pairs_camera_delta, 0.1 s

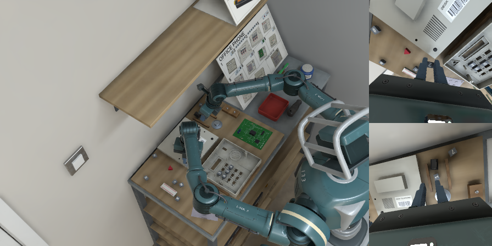R 91 -31 1911, -22 44 87, 59 -65 48, 24. L 15 158 1781, -1 64 77, 97 18 -14, 17. Base. Camera 1639, -8 -56 -82

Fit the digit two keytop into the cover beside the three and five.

R: position x=-6 y=-13 z=+17 rotation rx=+3.9 ry=-3.8 rz=-6.1 | L: position x=+22 y=+1 z=-3 rotation rx=-1.2 ry=+14.9 rz=+10.0 grip=-6 | base forward=+0 left=+0 turn_left=+0.0
